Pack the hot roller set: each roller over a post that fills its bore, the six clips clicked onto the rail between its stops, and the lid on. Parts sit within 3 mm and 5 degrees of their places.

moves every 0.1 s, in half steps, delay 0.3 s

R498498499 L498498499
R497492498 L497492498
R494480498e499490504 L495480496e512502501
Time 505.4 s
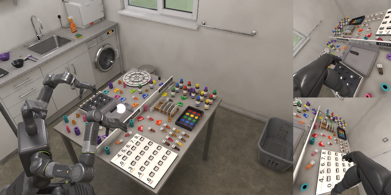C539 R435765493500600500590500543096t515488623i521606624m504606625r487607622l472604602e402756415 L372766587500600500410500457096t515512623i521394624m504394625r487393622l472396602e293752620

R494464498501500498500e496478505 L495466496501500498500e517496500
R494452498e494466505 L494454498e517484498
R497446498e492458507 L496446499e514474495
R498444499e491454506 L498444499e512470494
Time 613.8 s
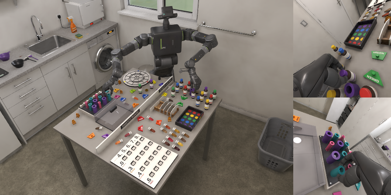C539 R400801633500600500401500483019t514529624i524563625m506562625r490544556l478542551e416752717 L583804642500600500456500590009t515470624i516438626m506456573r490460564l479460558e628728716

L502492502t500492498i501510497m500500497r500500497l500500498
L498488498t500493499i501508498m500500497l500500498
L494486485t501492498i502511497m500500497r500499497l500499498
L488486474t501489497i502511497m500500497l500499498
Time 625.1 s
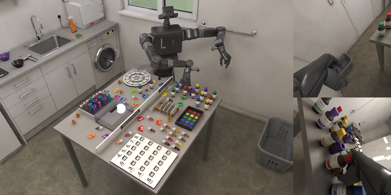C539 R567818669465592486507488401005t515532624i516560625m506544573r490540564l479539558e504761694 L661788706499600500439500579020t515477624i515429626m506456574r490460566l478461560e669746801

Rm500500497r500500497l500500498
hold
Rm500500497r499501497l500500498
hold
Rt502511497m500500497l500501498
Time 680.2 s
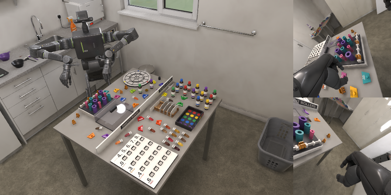C539 R310787649500600499476499403012t515528624i515566626m506544574r490540566l479539560e241724692 L392787666500600499512501599013t515473624i515433626m506457574r490460566l478461560e451717740

B552471500
B546474500
B540477500
B530483500
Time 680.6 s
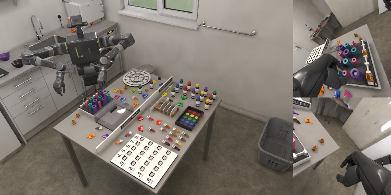C539 R304788624500600500476500403012t515528624i515566626m506544574r490540566l479539560e236724673 L385788642500600500513500599013t515473624i515433626m506457574r490460566l478461560e446717721

B519490500
hold
hold
hold
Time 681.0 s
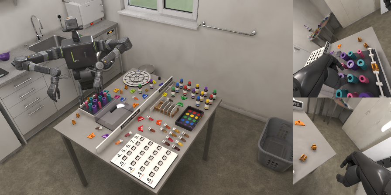C539 R299788607500600500476500403012t515528624i515566626m506544574r490540566l479539560e230724654 L380788624500600500513500599013t515473624i515433626m506457574r490460566l478461560e441717703

hold
hold
hold
hold
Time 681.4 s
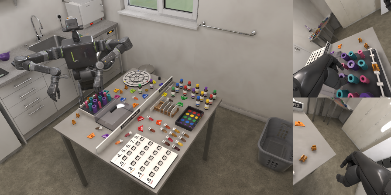C539 R300787608500600499476499403012t515528624i515566626m506544574r490540566l479539560e230724652 L381787626500600499512501599013t515473624i515433626m506457574r490460566l478461560e441717701

hold
hold
R501496504 L517498521t500504500i500496500
L533502540500498500500
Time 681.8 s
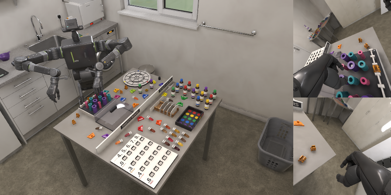C539 R299788606500600500476500403012t515528624i515566626m506544574r490540566l479539560e230724652 L381788624500600500513500599013t515473624i515433626m506457574r490460566l478461560e440717700

L553512559500496500500t500504500
L562520570500496500500
L568530578500496500500e552526584
L568534580500496500500e547530589
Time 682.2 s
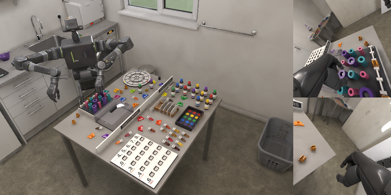C539 R299787607500600500476500403012t515528624i515566626m506544574r490540566l479539560e230724652 L387789631500600500511500599018t515476624i515430626m506457574r490460566l478461560e446719707

L566538580502496501500
L564540577502496501500e541560602
L564542577500496500500e531562608
L565544575500496500500e522558611
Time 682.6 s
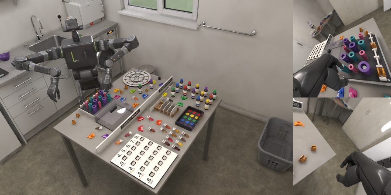C539 R300787607500600500476500403012t515528624i515566626m506544574r490540566l479539560e230724652 L401796647500600500508500600019t515477624i515430626m506457574r490460566l478461560e456725726

L560542572e511552606
L553540564501496498500
L542538551
L528532534
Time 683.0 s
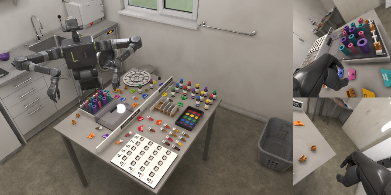C539 R300787607500600500476500403012t515528624i515566626m506544574r490540566l479539560e230724652 L413804660499600500506500600019t515477624i515430626m506457574r490460566l478461560e461735743

L512518516502500501500
L503506505
hold
hold
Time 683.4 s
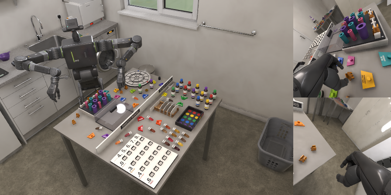C539 R300787607500600500476500403012t515528624i515566626m506544574r490540566l479539560e230724652 L421811670500600500504500600019t515477624i515430626m506457574r490460566l478461560e461742759

hold
hold
hold
L499498498
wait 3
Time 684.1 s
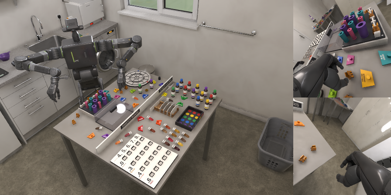C539 R300787607500600500476500403012t515528624i515566626m506544574r490540566l479539560e230724652 L421812670500600500504500600019t515477624i515430626m506457574r490460566l478461560e461742760

L496508501500498500500t500497500i500503500
L493518502500496500500t500494500i500506500
L495528503
L498530501t500495500i500506500
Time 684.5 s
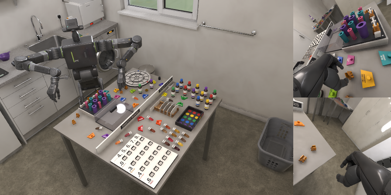C539 R300787607500600500476500403012t515528624i515566626m506544574r490540566l479539560e230724652 L421812670500600500504500600019t515477624i515430626m506457574r490460566l478461560e461742760

L500522500t499496500i500506500
Lt500496500i501506500
Lt500496500i501506500
L498498501t500497499i500504498
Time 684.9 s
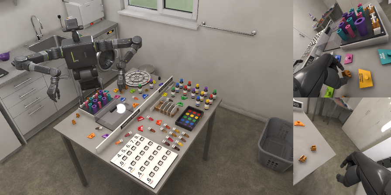C539 R300787607500600500476500403012t515528624i515566626m506544574r490540566l479539560e230724652 L420817670499600500502500600010t515471624i515435626m506457574r490460566l478461560e461742757

Lt501492498i501509497m500500498r500499498l501499498
Lt501487496i502514495m500500497r500500497
Lt501486495m500500497r500500497l501500497
L498494501t501485495i502514495m500500497r500500497l501500497
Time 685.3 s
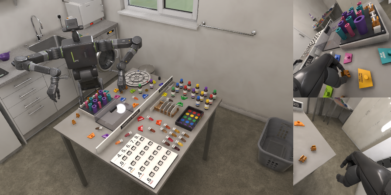C539 R300787607500600500476500403012t515528624i515566626m506544574r490540566l479539560e230724652 L420818670500600500503500600007t515470625i516440626m506457574r490460566l478461560e461742757

L498472499m500500497r500500497
L493446496m500500497r500500497l500500498
L476424488498506499500t502486496m500500497r500500497l500500498
L458416480500512500500
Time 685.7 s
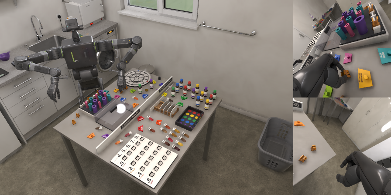C539 R300787607500600500476500403012t515528624i515566626m506544574r490540566l479539560e230724652 L420818670499600500503500600004t515468624i516441625m506456571r490460563l479461557e461742757

L442418470500518500500m500500497r500499497l500499498
L427426462500520500500
L416436457500524500500m500500497l500499498
L412448456500524500500
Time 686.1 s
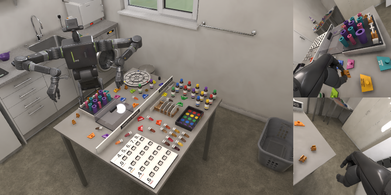C539 R300787607500600500476500403012t515528624i515566626m506544574r490540566l479539560e230724652 L415802667499600500508500600004t515468624i516441625m507456567r491460559l479460554e461739754

L407458453500526500500m500499498r499499499l500499499
L405466452500528500500
L405476452499528502500
L403486454499528502500r500498499
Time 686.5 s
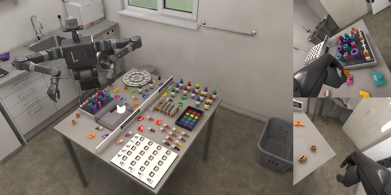C539 R300787607500600500476500403012t515528624i515566626m506544574r490540566l479539560e230724652 L400791659500600500522500597004t515468624i516441625m507456564r491459557l479459552e460733739

L403500454498528501500
L405516454498526499500
L418538460498522499500
R499498502 L436552469499518502500e456518432
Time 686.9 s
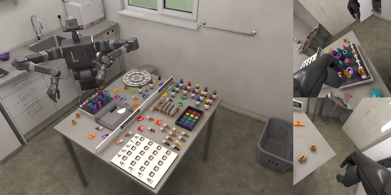C539 R300787607500600500476500403012t515528624i515566626m506544574r490540566l479539560e230724652 L378786648500600501544500590005t515468624i516441625m507455563r490458556l478458551e451727712

L461556482499512502500e472522457
Re500500500 L483548493e487526478
L496528501
L501508502
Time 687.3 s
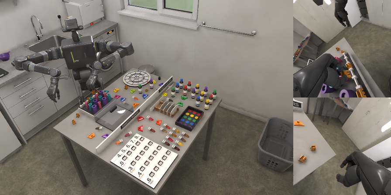C539 R299788607500600500476500403012t515528624i515566626m506544574r490540566l479539560e230724652 L362795639500600501557500582005t515468624i516441625m507455563r490457556l478458551e442730698

hold
hold
hold
hold
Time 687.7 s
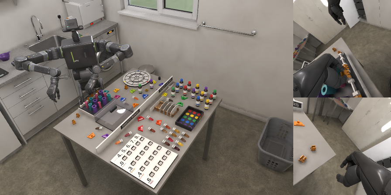C539 R300787607500600500476500403012t515528624i515566626m506544574r490540566l479539560e230724652 L361800639499600500558500582005t515468624i516441625m507455563r490457556l478458551e442733697

hold
L503498505
hold
L501498502
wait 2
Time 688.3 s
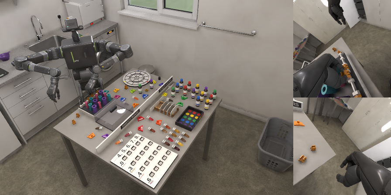C539 R299788607500600500476500403012t515528624i515566626m506544574r490540566l479539560e230724652 L361800639499600500558500582005t515468624i516441625m507455563r490457556l478458551e442733697

hold
L499502502498502501500
L499506502498504501500
L501514502
L502520501
L501522502499500502500
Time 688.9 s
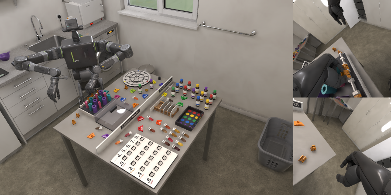C539 R299788607500600500476500403012t515528624i515566626m506544574r490540566l479539560e230724652 L361800639499600499558501581005t515468624i516441625m507455563r490457556l478458551e442733697

L499518502
L499520502
L499524502
L501526504
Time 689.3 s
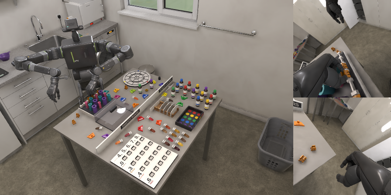C539 R299788607500600500476500403012t515528624i515566626m506544574r490540566l479539560e230724652 L361804639498600499559502581005t515468624i516441625m507455563r490457556l478458551e442736697

L501532504
L501534504
L501530504
L501516504
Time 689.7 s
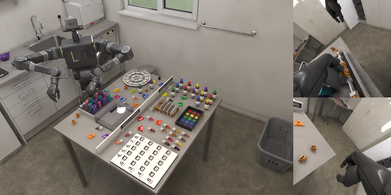C539 R300787607500600500476500403012t515528624i515566626m506544574r490540566l479539560e230724652 L361806639498600498559503581005t515468624i516442625m507455563r490457556l478458551e442738697

L501502504
L501498504
hold
hold
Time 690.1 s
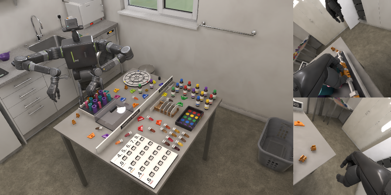C539 R299788607500600500476500403012t515528624i515566626m506544574r490540566l479539560e230724652 L361806639498600498559503581004t515467624i516442625m507455563r490457556l478458551e442738697

hold
Rt500495500i500505500 Lt500493498i501507498
R499496502 L499498504t500501500i500501500
Ri500504500 Li500499500
R504500501 L499494504t500502500i500499500
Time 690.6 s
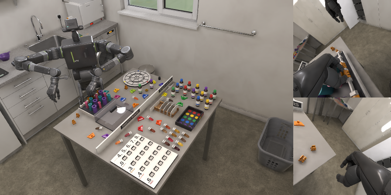C539 R299787607500600500476500403012t515528624i515566626m506544574r490540566l479539560e230724652 L361806639498600499559502581004t515467624i516442625m507455563r490457556l478458551e442737697

R524510496500498500500 L501480504t501502500i500498499e496480499
R547524488500496500500 L503462505t501503500i500498499e502472507
R570538479500494500500 L519448513t500508500i499490499m500502503r500502504l500501502
R585546475500492500500 L541446525t499506500i499491500m500502505r500501503l500502505
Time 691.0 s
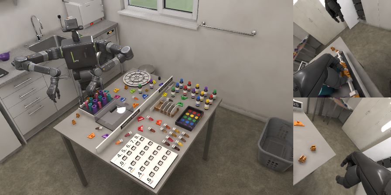C539 R300788607500600500476500403019t515523624i515571626m506544574r490540566l479539560e232725651 L361805639498600499559502581008t515470624i515439626m507455563r490457556l478458551e442736697

R593550475498492499500 L565458542m500501508r500502507l500501504
R596552474498492499500 L582472557i500498501
R587552476498492499500 L589488563502500499500m500500503r500500504l501500502e551498603
R578552477498492499500 L591498563m499500502r500500502
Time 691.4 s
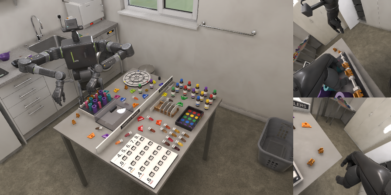C539 R315796602500600501480500402019t515523624i515571626m506544574r490540566l479539560e248729643 L366796642498600499559502581018t515476624i515430625m507457567r490458559l478460554e449731706

R558546482500494500500 L589506561m499500502r500500502l500500502
R538538489 L589510561m500500502l500500502
R516522494 L587514560501500498500m500499502r500500502
L587518562r500501501
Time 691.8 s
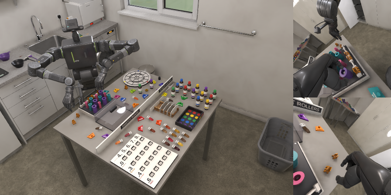C539 R333808596499600500486500401019t515523624i515571626m506544574r490540566l479539560e264736639 L385794655498600499559502581019t515477624i515429626m506457572r490459564l479460557e458733729

L585520562
L584524559l500501501
R498498501 L586528558
L583532555502500499500
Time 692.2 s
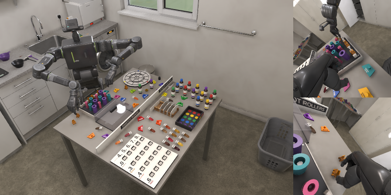C539 R336812595499600500486500401019t515523624i515571626m506544574r490540566l479539560e266738639 L404797667499600499559501581019t515477624i515429626m506456574r490460566l478460559e461740754

L579534554
L568538547l501500500
L549538534
L529536522e490508520
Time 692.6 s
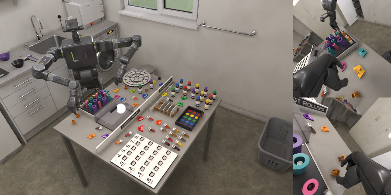C539 R336812595500600500486500401019t515523624i515571626m506544574r490540566l479539560e266738639 L422804679499600500559501581019t515477624i515429626m506456574r490460566l478461560e458745773

L514522510501500498500e496508509
hold
hold
hold
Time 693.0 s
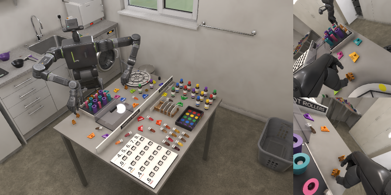C539 R336812595500600500486500401019t515523624i515571626m506544574r490540566l479539560e266738639 L431811686499600500559501581019t515477624i515429626m506456574r490460566l479461560e456746778

hold
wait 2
R496498499 L494498500
hold
hold
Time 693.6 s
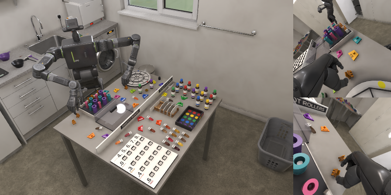C539 R336812595499600500486500401019t515523624i515571626m506544574r490540566l479539560e266738639 L432812686500600500559500581019t515477624i515429626m506456574r490460566l479461560e456747778

hold
R498506501500498500500t500502500i500497500
R499518504t500504500i500494500
R499528504t500504500
R498530501t500504500i500494500
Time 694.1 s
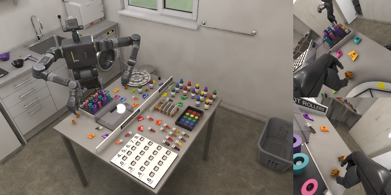C539 R336812595500600500486500401019t515523624i515571626m506544574r490540566l479539560e266738639 L431812686499600500559500581019t515477624i515429626m506456574r490460566l479461560e456746778

R498522499t500503500i500494500
Rt500503500i501494500
Rt500503501i501494500
Rt500504500i501495500
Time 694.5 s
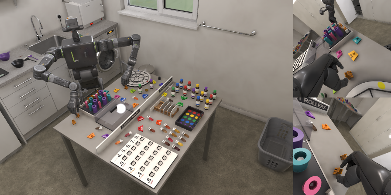C539 R336818595499600500487500401011t515527624i515564626m506544574r490540566l479539560e267741639 L431812686499600500559500581019t515477624i515429626m506456574r490460566l479461560e456747778

Rt500501500i500497499
Rt500505498i501493497m500500499r500500499l500500499
Rt501510497i502490496m500500497r500500497l501500497
R498496501t501511497
